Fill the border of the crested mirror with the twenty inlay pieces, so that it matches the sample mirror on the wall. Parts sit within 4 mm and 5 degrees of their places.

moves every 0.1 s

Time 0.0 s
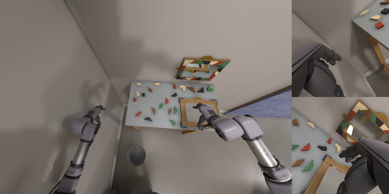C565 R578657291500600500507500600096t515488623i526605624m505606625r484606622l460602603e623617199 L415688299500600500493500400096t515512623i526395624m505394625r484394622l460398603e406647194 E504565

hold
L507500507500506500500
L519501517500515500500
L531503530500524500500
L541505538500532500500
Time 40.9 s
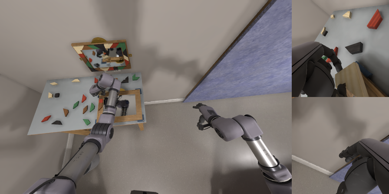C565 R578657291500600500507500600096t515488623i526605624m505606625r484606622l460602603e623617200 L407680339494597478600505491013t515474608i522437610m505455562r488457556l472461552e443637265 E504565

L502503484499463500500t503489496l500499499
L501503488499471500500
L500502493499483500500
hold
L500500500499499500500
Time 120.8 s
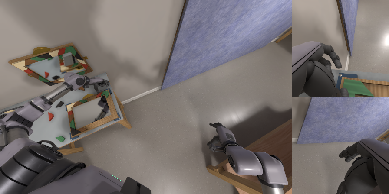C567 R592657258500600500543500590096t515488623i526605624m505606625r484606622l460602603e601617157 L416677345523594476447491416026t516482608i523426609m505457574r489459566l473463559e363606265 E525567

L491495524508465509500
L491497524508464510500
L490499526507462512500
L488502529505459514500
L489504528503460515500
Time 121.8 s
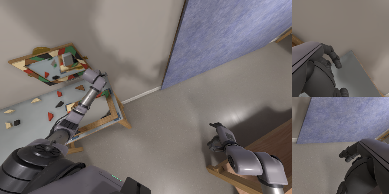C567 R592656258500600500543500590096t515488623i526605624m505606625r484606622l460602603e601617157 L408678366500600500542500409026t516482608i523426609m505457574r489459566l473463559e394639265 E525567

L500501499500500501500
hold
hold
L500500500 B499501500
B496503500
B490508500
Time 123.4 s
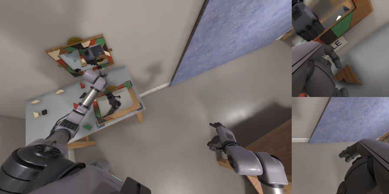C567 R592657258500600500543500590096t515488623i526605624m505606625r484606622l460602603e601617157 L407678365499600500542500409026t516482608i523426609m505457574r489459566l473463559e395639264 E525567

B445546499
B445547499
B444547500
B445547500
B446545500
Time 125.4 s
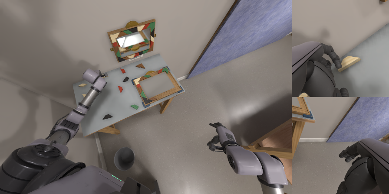C567 R592657258500600500543500590096t515488623i526605624m505606625r484606622l460602603e601617157 L408678366500600500542500409026t516482608i523426609m505457574r489459566l473463559e395639264 E525567

hold
hold
Lt510495503i501494503m500500505r500501501
Lt535475502i503470507m500492528r500501515l500500505
Lt548453491i505451501m500452550r499481544l499494527
Lt539437474i506445487m500407534r495431550l492459544
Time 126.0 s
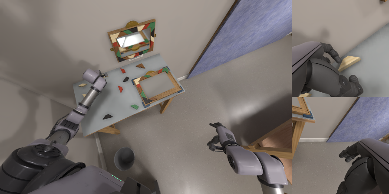C567 R592656258500600500543500590096t515488623i526605624m505606625r484606622l460602603e601617157 L408678366500600500542500409024t539469612i525407616m505455593r489461575l473463562e395639264 E525567

Lt507437464i504465485m500405502r492403520l484422525
Li502481486m500440481r493421492l484426500
Lt488481488i501493493l490455482
Lt492495499i500499500m500502502r499491494
Lt495506509i499508507m500543519r502520512l501503502
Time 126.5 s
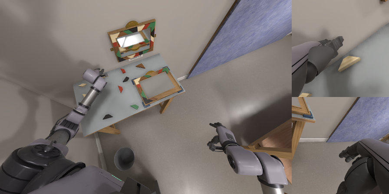C567 R592656258500600500543500590096t515488623i526605624m505606625r484606622l460602603e601617157 L408678366500600500542500409028t559399576i530358599m505353609r481362604l456380588e395639264 E525567

Lt490513515i498521517m500593501r507574511l508536517
Lt482519516i497522516m500597455r508598472l516575501
Lt479517510i498517511m500560438r506574445l515573467
Lt486510504i499509505r501528449l509545454
Lt494505502i499507504
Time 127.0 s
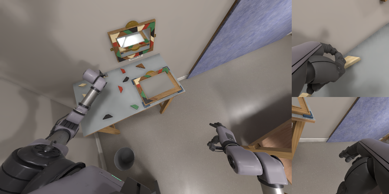C567 R592656258500600500543500590096t515488623i526605624m505606625r484606622l460602603e601617157 L408678366500600500542500409000t536419594i527384618m505460568r489464569l473464569e395639264 E525567

Lt497503501i499506503m500499496r500500493l500501489
L500501501501500500500r500499494l500500495
L500509504506500502500l500499496
L501519508511500505500r500499497
L500524509513500507500
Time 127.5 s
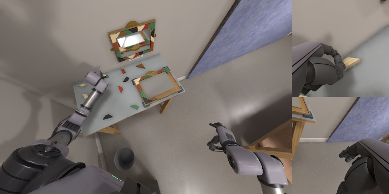C567 R592657258500600500543500590096t515488623i526605624m505606625r484606622l460602603e601617157 L407680367498600506542506409000t533422594i526390621m505459564r489463559l473464555e398642262 E525567

L498523510513500506500
L496518509511500505500
L497514506507500503500
L499511504504500501500
L500509503
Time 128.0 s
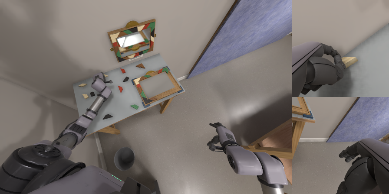C567 R592656258500600500543500590096t515488623i526605624m505606625r484606622l460602603e601617157 L406690372489597523541525412000t533422595i526390621m505459564r489463559l473464555e404645259 E525567

L500506500
L500503497
L503501492
L506500488
L507500485
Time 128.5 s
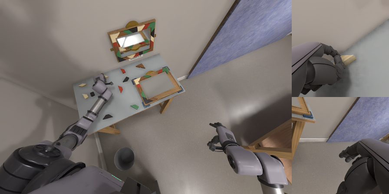C567 R592656258500600500543500590096t515488623i526605624m505606625r484606622l460602603e601617157 L407692369489597524541526412000t533422595i526390621m505459564r489463559l473464555e404646257 E525567

L507500484
L507500484
L507499485
L504493492497500499500
L500484499494500498500
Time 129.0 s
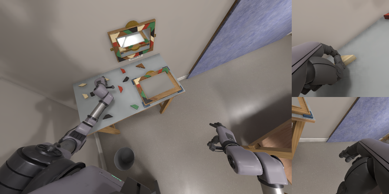C567 R592656258500600500543500590096t515488623i526605624m505606625r484606622l460602603e601617157 L411691362490597522541524412000t533422595i526390621m505459564r489463559l473464555e403647251 E525567

L499475503491500496500
L500471501487500494500
L501474500486501494500
L500479501488501495500
L500488501493500497500
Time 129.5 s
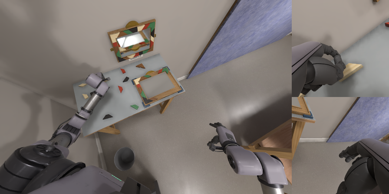C567 R592657258500600500543500590096t515488623i526605624m505606625r484606622l460602603e601617157 L411678362498600503541503409000t533422595i526390621m505459564r489463559l473464555e396642260 E525567

L500495500
L500499499499500499500
hold
hold
hold
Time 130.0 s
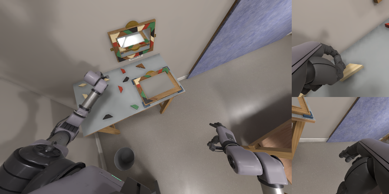C567 R592657258500600500543500590096t515488623i526605624m505606625r484606622l460602603e601617157 L411677362500600500542500409000t533422595i526390621m505459564r489463559l473464555e395640262 E525567

hold
Lt500501501
Lt499513514i500501501m500500501
Lt495541529i500503502m500499504r500499502
Lt489568529i499505503m500500506r500499504l500500502
Lt485573516m500498508r500499505l500499504
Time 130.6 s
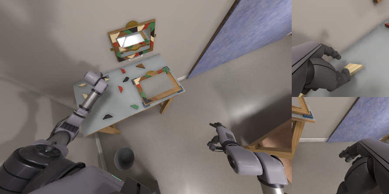C567 R592656258500600500543500590096t515488623i526605624m505606625r484606622l460602603e601617157 L411677362500600500542500409005t530446616i526391622m505459567r489462560l473464555e395640262 E525567

Lt487550502m500497507r500499505
Lt492527496r500498504l500499503
Lt497512497
hold
L499501502500499500500t499496501i499506502
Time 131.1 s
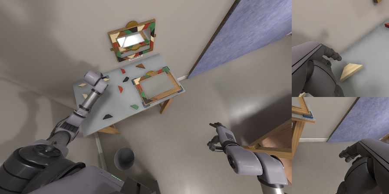C567 R592656258500600500543500590096t515488623i526605624m505606625r484606622l460602603e601617157 L411677362500600500542500409071t515511623i526395624m505456575r489460566l473463559e395640262 E525567

L496503509500494500500t500490501i499510501
L491506516500489500500t500489501i499512501
L489509520500487500500t500490500i499511499
L489511519500487501500t500491495i499510494
L493507512500492501500t500489490i499510489
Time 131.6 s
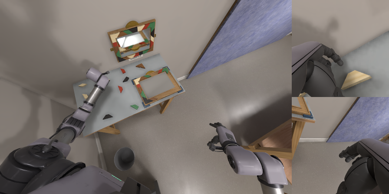C567 R592657258500600500543500590096t515488623i526605624m505606625r484606622l460602603e601617157 L406681369500600500557500418047t515497624i524412624m505456575r489460566l473462560e402641269 E525567

Lt500489486i499510486
Lt500490488i499509490
Lt500496494i500504495
Lt500496497i500503498
Lt500499499m500500499
Lt500498499i500501500
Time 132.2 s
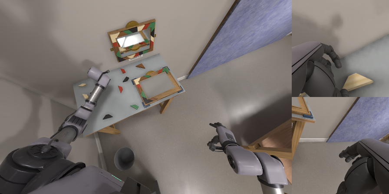C567 R592656258500600500543500590096t515488623i526605624m505606625r484606622l460602603e601617157 L406681370500600500559500419027t516483608i523425609m505456574r489460566l473462560e404641270 E525567

hold
hold
L503509503t500496500i500503500
L506517506t500495500i500505500
L507519506t500495500i500505500
L504516503501499500500i500505500
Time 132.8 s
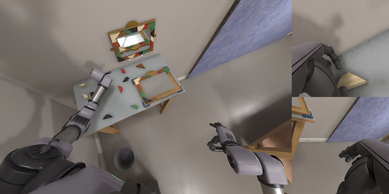C567 R592656258500600500543500590096t515488623i526605624m505606625r484606622l460602603e601617157 L408687372500600499559500419020t516478608i523430610m505456574r489460566l473462560e408642271 E525567

L501512501t500498500i500505500
L500509500i500505500
L500506500t500498500i500505500
Lt500497500i500505500
Lt500501500i500501500
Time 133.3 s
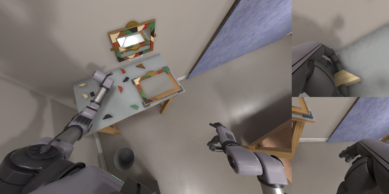C567 R592656258500600500543500590096t515488623i526605624m505606625r484606622l460602603e601617157 L408691372500600500559500420015t516475608i522436610m505456574r489460566l473462560e410643271 E525567

Lt501497499i500504498m500501499r500500499l500500499
Lt501492497i500508495m500500497r500500497l500500497
Lt501488496i499510494
Lm500500497r500500497
L500494500t501488497i499512495m500500497r500500497l500500498
L501486499500502500500m500500497l500500498
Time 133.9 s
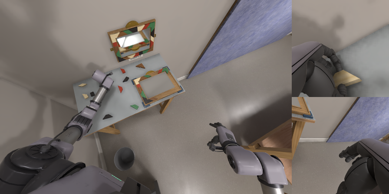C567 R592656258500600500543500590096t515488623i526605624m505606625r484606622l460602603e601617157 L408689372500600500559500419012t515474608i522437610m505456569r489460562l473462556e410643271 E525567

L510478497500509500500m500500497r500500497l500500498
L522475493499518500500t502488496i499512494m500500497l500500498
L540479487499531500500m500500497r500499497l500499498
L553485482500541500500
L560490480500546499500m500500497r500499498l500499498
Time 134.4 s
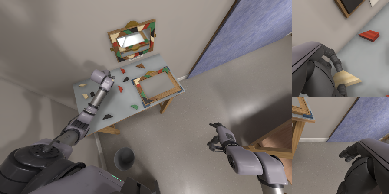C567 R592657258500600500543500590096t515488623i526605624m505606625r484606622l460602603e601617157 L427679366499600501513501401012t515474608i522437610m505456565r488459558l473462553e406644265 E525567

L562492480499548499500
L562494480499548499500m500499498r500499498l500499498
L561495480500547499500
L561497479500548499500
L561498479499548499500
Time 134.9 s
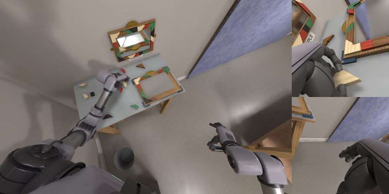C567 R592657258500600500543500590096t515488623i526605624m505606625r484606622l460602603e601617157 L459677355499600501432500426013t515474608i522437610m505455563r488458556l472461551e415648263 E525567

L562499480499548499500
L562500480499548499500
L563502478499548499500
L561503478499547499500
L561504478499547499500
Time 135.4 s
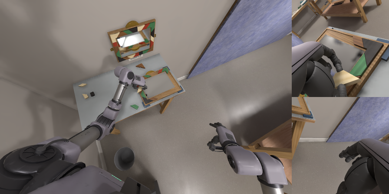C567 R592657258500600500543500590096t515488623i526605624m505606625r484606622l460602603e601617157 L490678343500600501400500504013t515474608i522437610m505455563r488458556l472461551e441647271 E525567

L562505478499548500500
L563506477499548500500
L560506478499546500500
L550505481500539500500
L539504485500531500500
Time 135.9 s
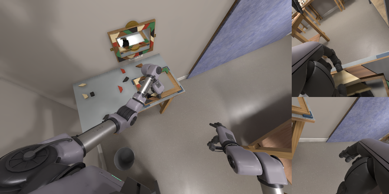C567 R592656258500600500543500590096t515488623i526605624m505606625r484606622l460602603e600617157 L518681333500600500429500570013t515474608i522437610m505455563r488458556l472461551e473632280 E525567

L521503491500518500500
hold
L499500499
hold
hold
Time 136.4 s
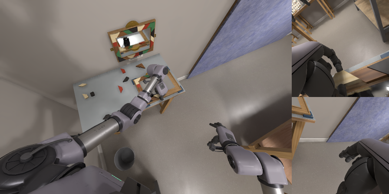C567 R592656258500600500543500590096t515488623i526605624m505606625r484606622l460602603e601617157 L523681331500600500441500581013t515474608i522437610m505455563r488458556l472461551e478627281 E525567

hold
L500500501
L500503501502499501500
L500507501504499502500
L501509500505499502500
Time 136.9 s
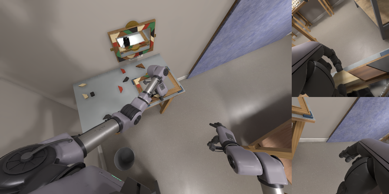C567 R592657258500600500543500590096t515488623i526605624m505606625r484606622l460602603e601617157 L523683331498600504440496580013t515474608i522437610m505455563r488458556l472461551e478627280 E525567

L501509500505499502500
L500508500504500501500
L500507499
L500505499
L502503498t503488495r500499500l500499500
